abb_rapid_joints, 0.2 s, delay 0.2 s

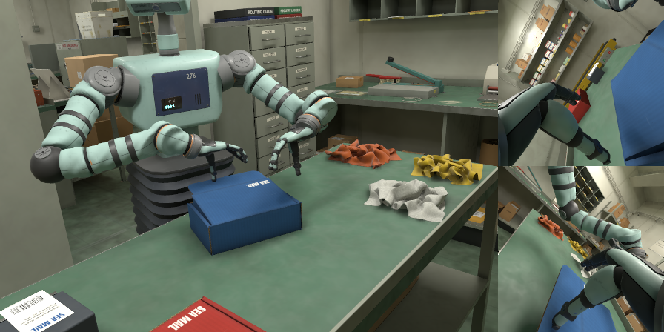R joints 43 50 -51 126 82 -44 5, 353 -1 132, 5 42 -91, 20 88 42, 81, tips 13 -10 103, 18 88 104, 3 90 105. L joints 47 33 -25 90 102 -70 -26, 544 55 165, 25 -36 -90, -17 90 -41, 81, tips 13 11 103, 18 -89 104, 3 -89 105. Torso joints 300. Base. Camera 1337 -525 510, -81 49 -32, 53 84 -7
T_ROB_R: MoveAbsJ [42.9,49.5,-51.5,125.9,81.7,-44.2,4.6], vmax, fine, tool0;
T_ROB_R: g_MoveTo 80.6;
T_ROB_R: Set_thumb [13.3,-9.5,103.2];
T_ROB_R: Set_index [17.9,88.4,104.5];
T_ROB_R: Set_middle [3.4,89.7,105.1];
T_ROB_L: MoveAbsJ [46.8,32.8,-25.2,90.3,102.0,-70.2,-25.8], vmax, fine, tool0;
T_ROB_L: g_MoveTo 80.6;
T_ROB_L: Set_thumb [12.8,10.6,103.2];
T_ROB_L: Set_index [17.5,-89.2,104.2];
T_ROB_L: Set_middle [3.2,-89.5,105.0];
Set_torso [300.2];
Set_base [0.0,0.0,0.0];

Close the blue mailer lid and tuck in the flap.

T_ROB_R: MoveAbsJ [41.0,48.7,-52.3,125.2,79.7,-43.2,3.3], vmax, fine, tool0;
T_ROB_R: Set_thumb [14.2,-10.3,103.8];
T_ROB_R: Set_index [18.1,89.6,103.4];
T_ROB_R: Set_middle [3.4,89.7,105.4];
T_ROB_L: MoveAbsJ [59.6,30.3,-35.3,82.1,89.1,-75.1,-6.9], vmax, fine, tool0;
T_ROB_L: Set_thumb [12.9,10.9,103.4];
T_ROB_L: Set_index [17.9,-88.8,104.6];
T_ROB_L: Set_middle [3.3,-89.7,104.9];
Set_base [-0.1,0.0,0.0];
